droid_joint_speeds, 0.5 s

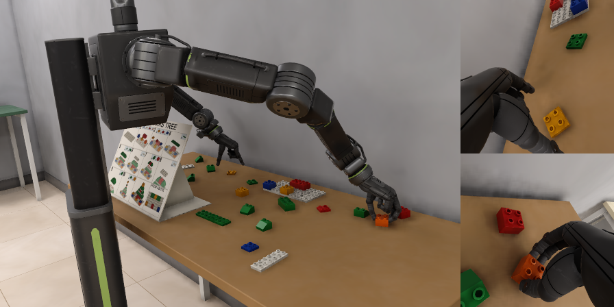R joints 76 38 -121 69 43 -51 110, 598 -341 21, 0 -1 -100, 73 -68 1, 26, tips 13 18 104, 20 57 105, 5 57 105, -9 36 47, -18 35 43. L joints 69 73 -113 102 67 -13 5, 434 319 43, 0 0 -100, -81 59 0, 60, tips 13 10 103, 12 -89 104, 5 -36 63, -9 -33 56, -18 -32 50. Torso joints 767. Base. Camera -147 -1202 506, 35 90 -25, 92 -38 -8

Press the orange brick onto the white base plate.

[0.20, 0.13, -0.02, 0.27, 0.05, -0.13, -0.07, 0.86, 0.000, 0.000, 0.000, 0.000, 0.000, 0.000, 0.000, 0.000, 0.000, 0.000, 0.000, 0.000, 0.000, 0.000, 0.000, -0.01, 0.00, 0.00, 0.00, 0.00, 0.00, 0.00, 0.54, 0.000, -0.033, -0.019, 0.000, 0.036, -0.020, 0.000, 0.000, 0.000, 0.000, 0.000, 0.000, 0.000, 0.000, 0.000, 0.002, 0.000, 0.000, 0.000]
